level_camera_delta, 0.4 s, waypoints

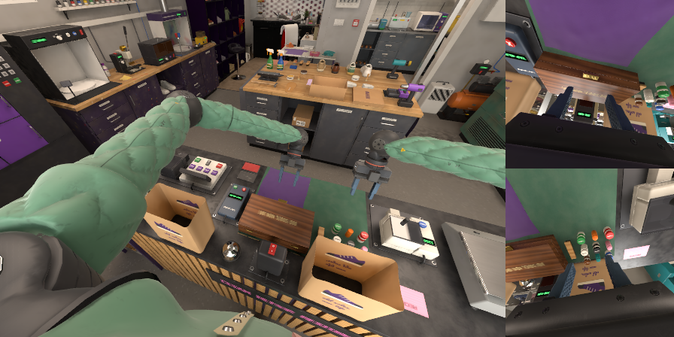R 422 587 436, -11 94 -33, 95 0 -31, 55. L 159 667 567, -22 78 -59, 94 0 -35, 60. Base. Head 19 45. Camera 1702, 0 71 70, 100 1 0

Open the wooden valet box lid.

R500500500 L490559475499500501500 B500500500
